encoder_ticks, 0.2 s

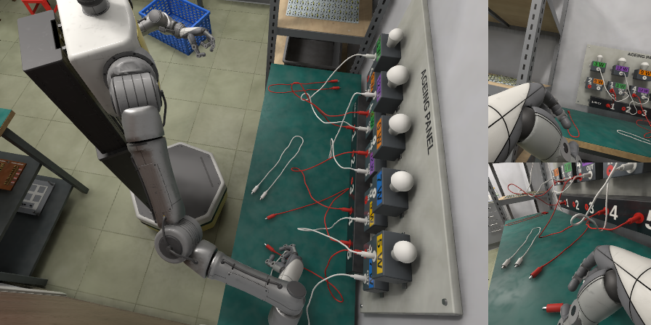R joints -11 51 35 64 100 -98 -41, 287 -656 836, -17 65 -74, 97 25 0, 11, tips 17 31 122, 18 70 124, 7 47 80, -11 43 71. L joints -31 21 4 140 83 -48 -7, 360 185 940, 17 -84 -52, -90 8 -42, 11, tips 17 -32 122, 18 -70 124, 7 -47 80, -11 -44 71. Torso joints 796. Base. Camera 142 -787 1868, 15 42 -90, 92 -38 -2
1919,2629,2442,2772,3189,932,1579,11,17,31,122,18,70,124,7,47,80,-11,43,71,1697,2284,2094,3637,2991,1497,1965,11,17,-32,122,18,-70,124,7,-47,80,-11,-44,71,796,0,0,2048

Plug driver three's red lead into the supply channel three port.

1878,2590,2456,2843,3186,974,1618,11,16,32,122,18,71,124,7,47,81,-11,43,71,1697,2284,2094,3637,2991,1497,1966,11,16,-32,122,18,-70,123,7,-47,80,-11,-44,71,796,0,0,2048
